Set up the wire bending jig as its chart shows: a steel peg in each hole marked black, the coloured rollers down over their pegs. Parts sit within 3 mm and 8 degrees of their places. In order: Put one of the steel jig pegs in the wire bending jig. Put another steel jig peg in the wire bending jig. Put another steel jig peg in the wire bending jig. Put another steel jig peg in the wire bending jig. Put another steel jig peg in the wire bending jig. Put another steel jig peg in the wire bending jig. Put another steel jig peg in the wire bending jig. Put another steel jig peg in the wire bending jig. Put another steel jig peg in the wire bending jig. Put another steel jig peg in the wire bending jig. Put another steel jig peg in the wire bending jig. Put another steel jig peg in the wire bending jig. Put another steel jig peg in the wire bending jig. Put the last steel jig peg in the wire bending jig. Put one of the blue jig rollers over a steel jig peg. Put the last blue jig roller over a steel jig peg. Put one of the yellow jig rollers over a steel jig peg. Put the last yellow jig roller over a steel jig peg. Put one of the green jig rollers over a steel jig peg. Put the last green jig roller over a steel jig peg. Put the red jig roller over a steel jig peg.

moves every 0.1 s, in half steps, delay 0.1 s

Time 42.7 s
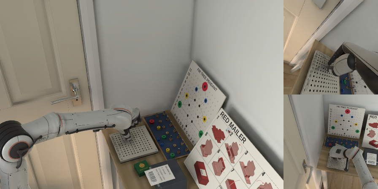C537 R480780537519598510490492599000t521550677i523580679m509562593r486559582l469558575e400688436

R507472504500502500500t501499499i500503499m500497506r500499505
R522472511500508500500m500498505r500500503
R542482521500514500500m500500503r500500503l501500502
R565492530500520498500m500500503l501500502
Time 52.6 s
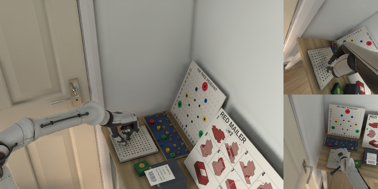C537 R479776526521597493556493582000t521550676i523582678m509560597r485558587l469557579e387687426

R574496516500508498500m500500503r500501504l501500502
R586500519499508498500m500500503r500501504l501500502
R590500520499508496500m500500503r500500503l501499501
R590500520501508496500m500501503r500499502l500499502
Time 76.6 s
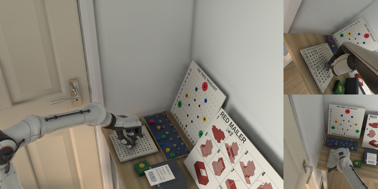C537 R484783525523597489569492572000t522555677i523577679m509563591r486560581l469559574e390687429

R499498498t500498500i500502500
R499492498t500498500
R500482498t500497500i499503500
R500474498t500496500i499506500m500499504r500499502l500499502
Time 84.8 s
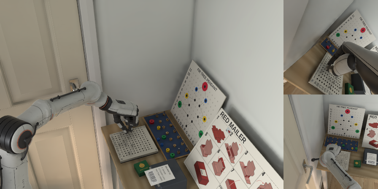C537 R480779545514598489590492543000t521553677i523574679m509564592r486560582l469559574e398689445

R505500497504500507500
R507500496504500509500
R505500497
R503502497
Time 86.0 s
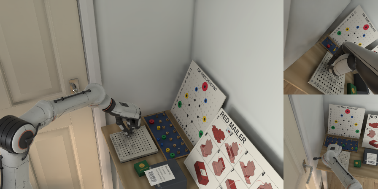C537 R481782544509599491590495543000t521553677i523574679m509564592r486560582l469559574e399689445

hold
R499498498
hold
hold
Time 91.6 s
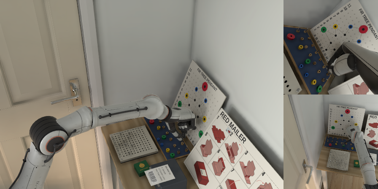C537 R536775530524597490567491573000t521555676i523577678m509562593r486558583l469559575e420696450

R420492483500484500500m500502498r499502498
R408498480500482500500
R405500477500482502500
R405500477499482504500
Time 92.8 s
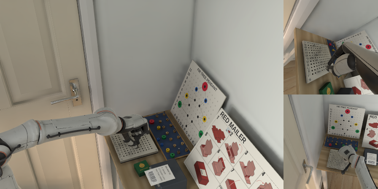C537 R488778520527596498540491591000t521555676i523577678m509564591r486560581l469559574e387687426

hold
R500498500500500502500
hold
hold
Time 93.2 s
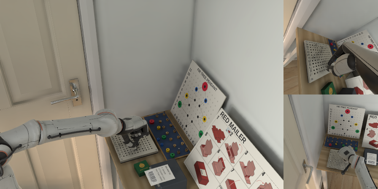C537 R488779520525597498540492591000t521555676i523577678m509564591r486560581l469559574e387687426

hold
hold
hold
hold
R500500498
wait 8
R500500498
R502502499
R504506501
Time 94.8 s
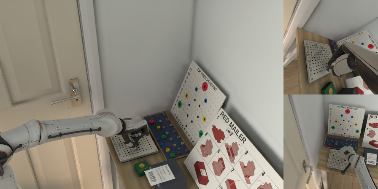C537 R488779520525597498540492591000t521555676i523577678m509564591r486560581l469559574e388687427

R506506501
R504504501
R502504499
R500504498
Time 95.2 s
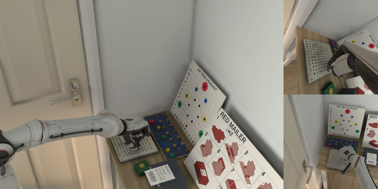C537 R489781520525597498540492591000t521555676i523577678m509564591r486560581l469559574e389687428

R498504500
R498504500
R498506500
hold
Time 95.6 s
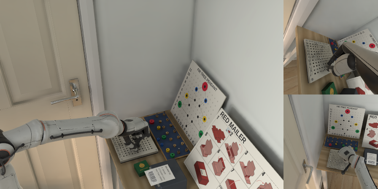C537 R489782520525597498540492591000t521555676i523577678m509564591r486560581l469559574e389687428

hold
hold
R500500498t501503499i500497499
R500502498t500501500i500499500
Rt500499500i500501500
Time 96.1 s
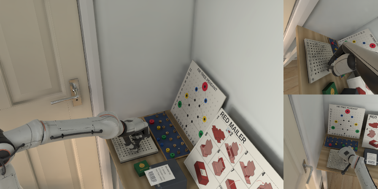C537 R489782520525597498540492591000t521554676i523577678m509564591r486560581l469559574e389687428

Rt500498500i500502500
R500490500t500498500i500502500
R500480500t500497500i500503500
R499472498t500497500i499505500m500500501r500500501l500499501
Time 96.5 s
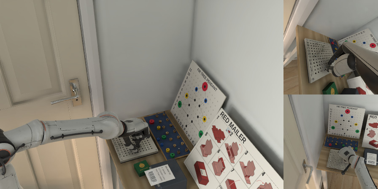C537 R489781520525597498540492591000t521552676i523579678m509564591r486560581l469559574e389687427

R502472499t500499500i499503500m500500503r500498506l500500503
R519472498500494500500t500499500i499503500m500496507r500499506l501497507
R538476495500486500500m500499506r500499504l501499505
R562486492500480500500r500500503
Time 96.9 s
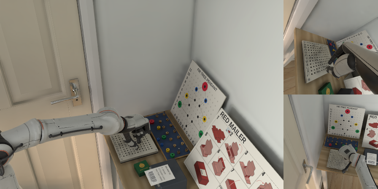C537 R492775520526597498537492592000t521550676i522583678m509561597r486558587l469557579e390687428

R580496493500474500500t500499500m499500503r500500503l500500502
R593502492500470500500m499500503r500500503l500500502
R601500490500468500500m500500503r500500503l500500502
R604500488502468500500m500500503r500500503l501499502
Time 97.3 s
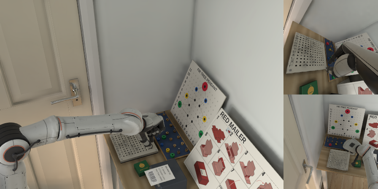C537 R510774519525597503517492598002t521549676i522584678m509562601r486558590l469557582e408690437

R601500490502468500500m500500503
R589502491500472498500m500500503r500499502
R570502492500478498500l501499501
R543506494500486498500m500500502
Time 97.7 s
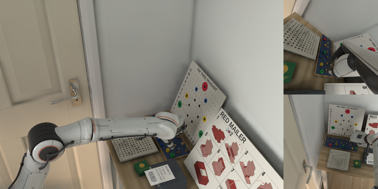C537 R531775517524597509494492599002t521549676i522584678m509562604r486557593l470556584e429698443

R521510497
R506506499500500500500
R500500500500500500500
hold
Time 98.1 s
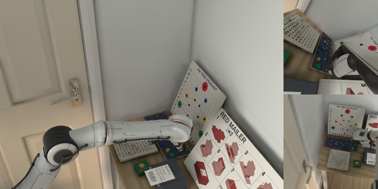C537 R535776517523597511489492599002t521549676i522584678m509562606r486557594l470555585e433701443

hold
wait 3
R498496500
hold
hold
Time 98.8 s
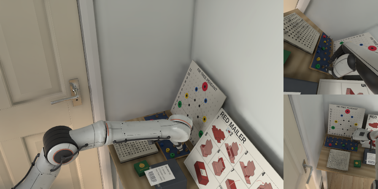C537 R535776517523597510489492599002t521549676i522584678m509562606r486557594l470555585e433700444

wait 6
R496508499
R496516499
R498520500
R498518500t500502500i500498500
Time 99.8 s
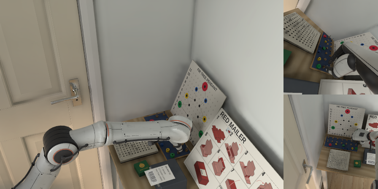C537 R535779517523597510489492599002t521549676i522584678m509562606r486557594l470555585e433701444

R498514500t500504500i500495500
R498508500t500504500
Rt500504500i501495500
Rt500504500i501495500
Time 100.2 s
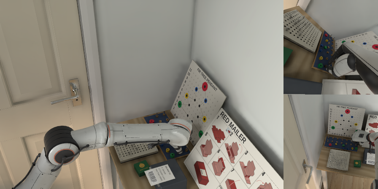C537 R535782517523597510489492599000t521553676i523579678m509562606r486557594l470555585e434701444

Rt500504500i501495500
Rt500501499i500498499m500500499
Rt501505498i501494497m500500496r500501497l500501497
Rm500499495r500500496l501500496
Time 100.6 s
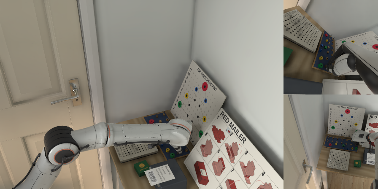C537 R535782517523597510489492599000t521554676i523577678m509562604r486557593l470555584e434701444

Rt501507498i501494498m500500495r500500496l501500496
R498492500m500500495r500500496l501501496
R498484500m500500495r500500496l501501496
R499476498m500500496r500501496
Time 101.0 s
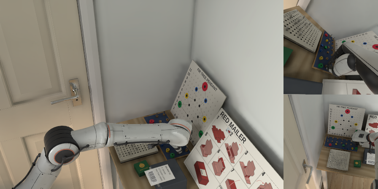C537 R535781517523597511489492599000t521555676i523577678m509562598r486557588l470556579e433701444

R494472499m500500496r500501496l500501497
R479472503500496500500
R458476510500490500500m500501497r499501497l500501498
R432484516500486500500m500501497r499502498l500501498
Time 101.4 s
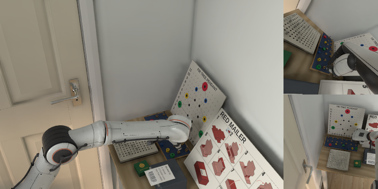C537 R531775518523597511486492599000t521555676i523577678m509562594r486558584l470558576e430699443

R410494521500482500500
R397498524500478500500
R395498526500476502500
R394498528500476502500
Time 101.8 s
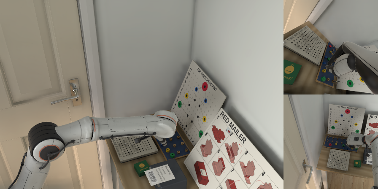C537 R509775524522596515471492595000t521555676i523577678m509563591r486559582l469558574e419693441

R399500525500478502500
R410504521500480502500
R430510516499484504500
R461516509
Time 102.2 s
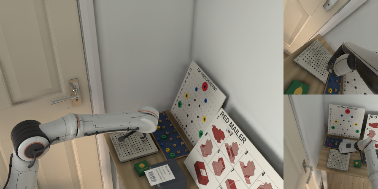C537 R491776529520596517458492590000t521555676i523577678m509563591r486559582l469558574e410690440

R483518504501496504500
R496512501501498502500
hold
hold
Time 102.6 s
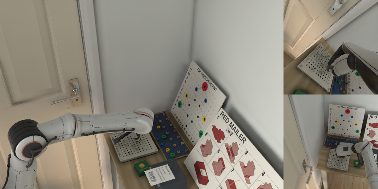C537 R488779530518597518456492589000t521555676i523577678m509563591r486559582l469558574e410691440

hold
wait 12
R500500500
R500504500
R500506502
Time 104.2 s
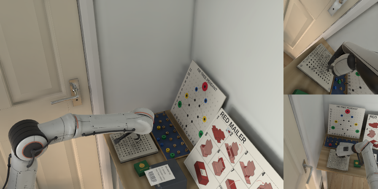C537 R489779530518597518456491589000t521555676i523577678m509563591r486559582l469558574e411691440

R501506504
R501504504
R500504500
R499504498
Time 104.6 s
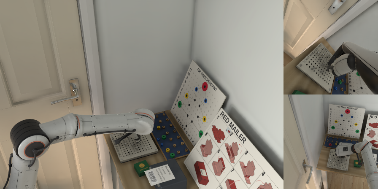C537 R489781531518597518456492589000t521555676i523577678m509563591r486559582l469558574e412691441

R499504498
R499502498
R500502498
R500502500
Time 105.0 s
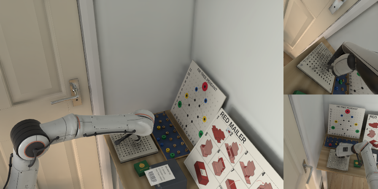C537 R489782530518597518456491589000t521555676i523577678m509563591r486559582l469558574e412691441

hold
hold
R499498498
hold
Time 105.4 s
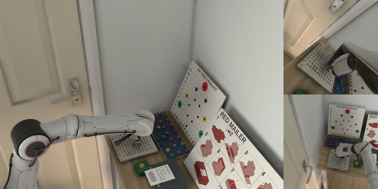C537 R489782531518597518456491589000t521555676i523577678m509563591r486559582l469558574e412691441

Rt501503499i500497499
R498500500t500501500i500499500
R498502500t500499500i500501500
Rt500498500i500502500
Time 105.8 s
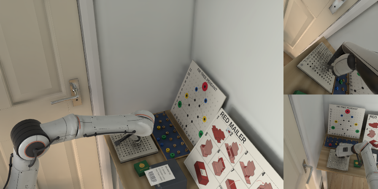C537 R489782531518597518456491589000t521554676i523577678m509563591r486559582l469558574e412691441

R500494498t500498500i500502500
R500486498t500497500i500503500
R499478498t500496500i499504500m500500501r500500501l500500501
R499472498t500498500i499505500m500500503r500499505l500500504
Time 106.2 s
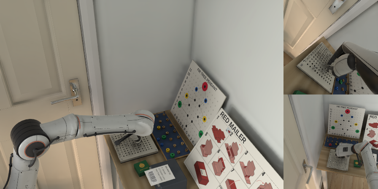C537 R489781531518597518456491589000t521551676i523579678m509563591r486559582l469558574e411691441

R507470504500502500500i499503500m500496506r500498506l500500505
R524472512500508500500m500499509r500500505l501497507
R546480522500516500500i500501500m500501506r500501505
R569490531500524500500m499502505r500500503l501498504
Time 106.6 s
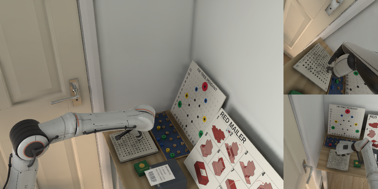C537 R493775532519597517460492591001t521550676i522583678m509561599r486558589l469557581e413692442

R585498539500530500500m499500503r500500503
R592500543500532498500m500500503r500499502l500500502
R596498546503534497500m500500503r500499502
R595498548503534497500
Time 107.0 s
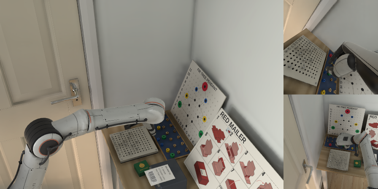C537 R514775542521597511485492599002t521550676i523584678m509562604r486558593l469555584e424698450

R589498542503530495500l501500500
R574498534503526495500r500500501
R554500525503520495500
R531506516501512494500
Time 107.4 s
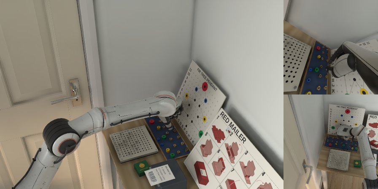C537 R531775550523597507504492600002t521550676i523584678m509562605r486557594l470555585e434705456

R515508508
hold
hold
hold
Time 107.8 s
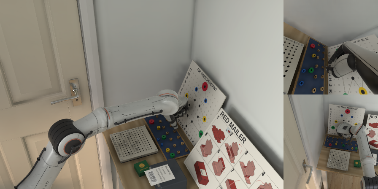C537 R533776551525597506506492599002t521550676i523584678m509562605r486557594l470555585e434705457

hold
hold
R499508498
R497520497
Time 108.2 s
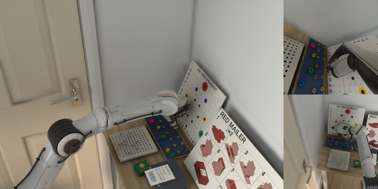C537 R533777551525597506506492599002t521550676i523584678m509562605r486557594l470555585e434705457

R497524497
R498518500t500502500i500498500
R500512500t500504500i500496500
R499510498t500504500i500496500
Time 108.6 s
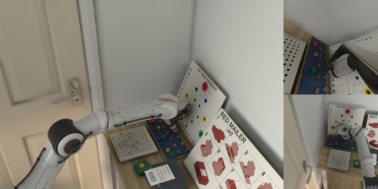C537 R533782551525597506506492599000t521552676i523581678m509562605r486557594l470555585e434706457

R499504498t500504500i500495500
Rt500504500i500495500
Rt500504500i501495500
Rt500501499i500498499
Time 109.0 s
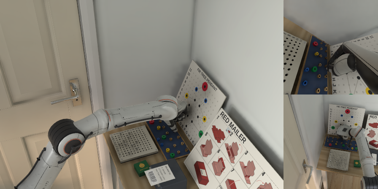C537 R533782551525597506506492599000t521555677i523578679m509562605r486557594l470555585e435706457

Rt501505498i501495498m500500497r500500497l500500498
Rt501506498i501494498m500499495r500500496l501500496
Ri501494498r500500496
R498492500m500500495r500500496l501501496
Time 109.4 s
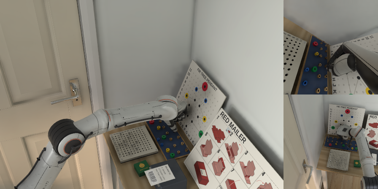C537 R533782551525597506506492599000t521555676i523577678m509561601r486557590l470556581e435706457

R498484500m500500495r500500496l501501496
R498476500r500501496
R497472497500502500500m500500496r500501496l500501497
R485472494500506500500m500500496r500501496l500501497
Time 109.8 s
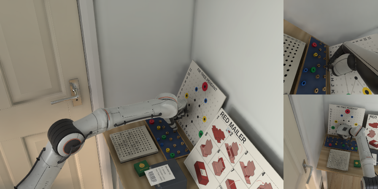C537 R532777551525597506508492599000t521555676i523577678m509562595r486558585l470557576e434705457

R467474490500510500500
R445484482500516500500m500501497r499502498l500501498
R425494478500522500500
R415496475500526500500
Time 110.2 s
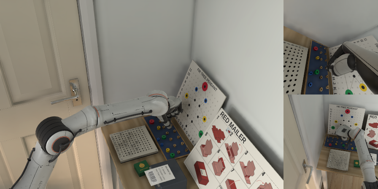C537 R522775547525597504519491598000t521555676i523577678m509563592r486559582l469558574e422697452

R413498475500528500500
R412498474498528500500
R412498474498526500500
R415496475498526501500
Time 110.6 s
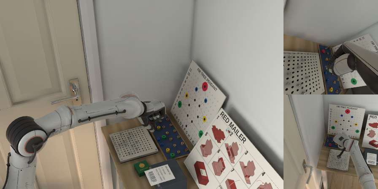C537 R503775541526596499539490591000t521555676i523577678m509563592r486559582l469558574e404690442

R422498475498524501500
R433504480498520501500
R445512482498518501500
R467518490498512501500
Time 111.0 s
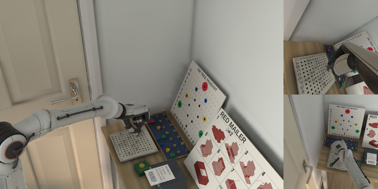C537 R487777536525597495555490583000t521555676i523577678m509563592r486559582l469558574e394687434

R487520495
R497514497
hold
hold
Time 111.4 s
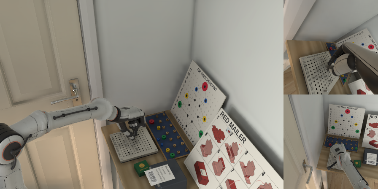C537 R486779536525597494555491583000t521555676i523577678m509563592r486559582l469558574e394687433

hold
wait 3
R500500500
R502502500
R504504501
